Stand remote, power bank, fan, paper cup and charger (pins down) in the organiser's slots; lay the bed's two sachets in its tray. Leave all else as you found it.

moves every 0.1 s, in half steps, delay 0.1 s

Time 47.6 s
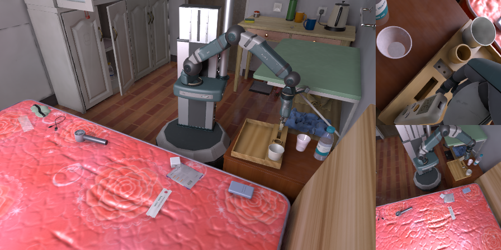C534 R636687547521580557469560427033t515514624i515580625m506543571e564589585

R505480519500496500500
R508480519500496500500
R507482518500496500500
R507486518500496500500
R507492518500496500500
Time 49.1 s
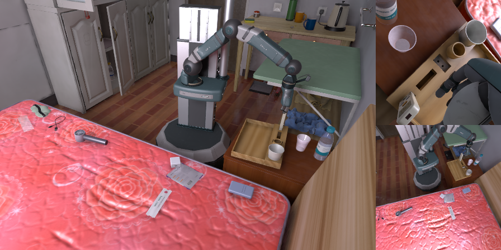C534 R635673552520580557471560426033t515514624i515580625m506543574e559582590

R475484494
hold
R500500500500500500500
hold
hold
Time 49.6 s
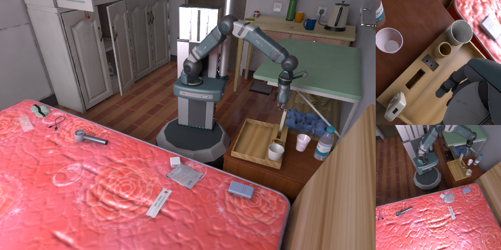C534 R629669551521580557469561427033t515514624i515580625m506543574e555579591

R490506477496500495500t500499500i500501500
R479514451493500491500t500497500i500503500
R465520431490500487500
R458522418487498487500t500497500i500503500
R450524412484498487500
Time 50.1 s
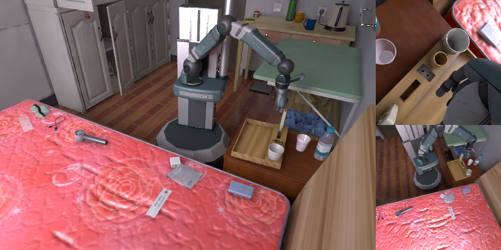C534 R625672541526581553473559424036t515512624i515582625m506543574e552578588

R446526413483500485500t500497500i500503500
R440528415482500487500
R437530417481500489500t500496500i500503500
R434534420480500491500
R433536423478500492500t500496500i500503500
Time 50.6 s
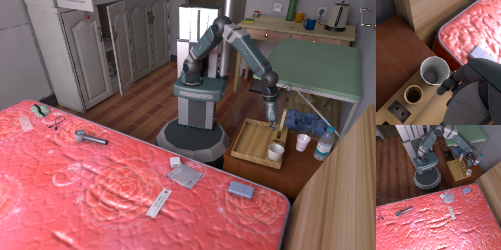C534 R611679517535584540480549415042t515508624i515586625m506543574e545578581

R430540425479500493500
R428544429479500496500t500497500i500504500
R425546435479500496500
R425546437479502496500t500497500i500503500
R423550441479502499500
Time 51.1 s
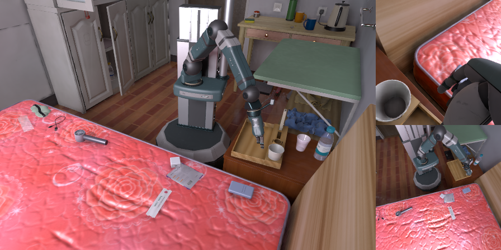C534 R593691497540588524483533407049t515504624i515590625m506543574e539581572

R421552443480500501500t500497500i500503500
R421554445478502502500
R420554448478502502500t500497500i500503500
R418554455480502503500
R421552458481502505500t500497500i500502500
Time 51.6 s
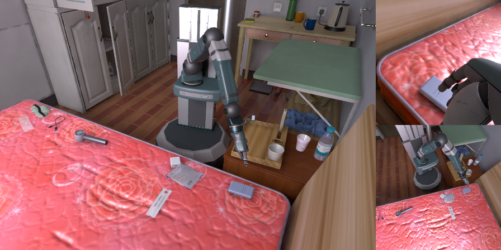C534 R573705481540592505481514403054t515500624i515594625m506543574e533588562

R431542465483502504500
R446532474487502503500
R469518487494502502500
R486506496
hold
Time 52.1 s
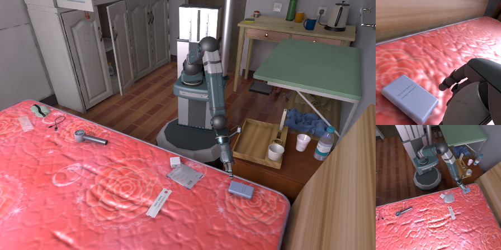C534 R557715472537593493479501402058t515497624i515596625m506543574e528595554

hold
R502510486498498501500
R506524472500498503500
R509536463501496504500
R509542460501496504500
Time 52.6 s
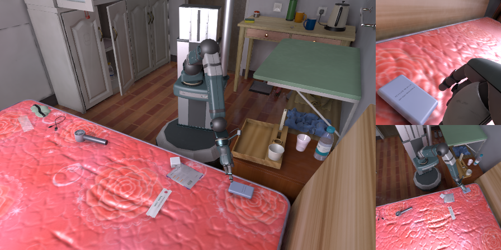C534 R557718469536593493480500402058t515497624i515596625m506543574e528599552

R507546467500498503500
R502544480
R501540492
R500536497
R500520500
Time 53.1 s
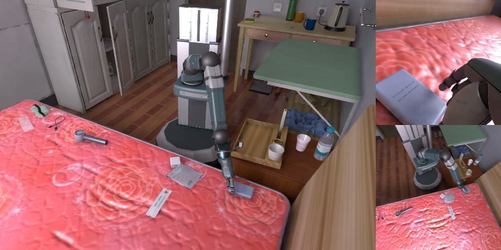C534 R559730462534594494482500402058t515497624i515596625m506543574e530611545

hold
R498500501
hold
Rt500506500i500495500
hold
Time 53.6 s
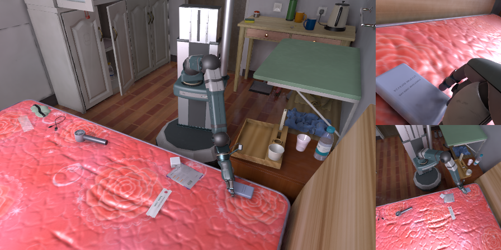C534 R559733462534594494482500402058t515497624i515596625m506543574e530613544

Rt500506500i500495500
Rt500505500i500496500
Rt500505500i500495500
Rt500505500i500495500
Rt500505500i500495500
Rt500501500i500499500
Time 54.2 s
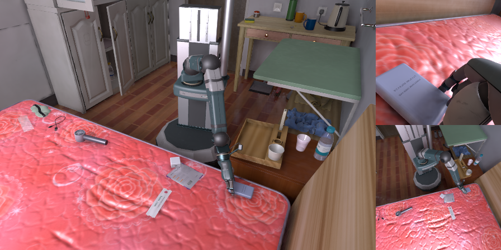C534 R559733462534594494482500402044t515506624i515587625m506543574e530613544

Rt501505500i501495500m500500498
Rt500506500i501494500m500500497
Rt500507500m500500497
Rt500507500i501494500m500500497
Ri500494500m500500497
Rm500500497
Rm500500497
hold
R498498501499506496500m500501498
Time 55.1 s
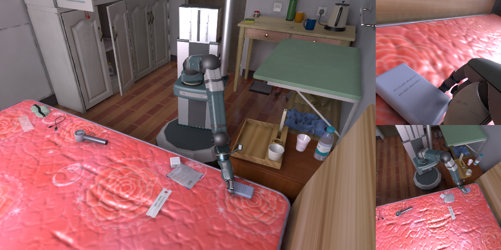C534 R559733462534594494482500402043t515507624i515586625m506544568e530613544

R500496503498512488500
R500490503495518481500
R502482503493520478500
R506470501490522475500
R510460500490522472500
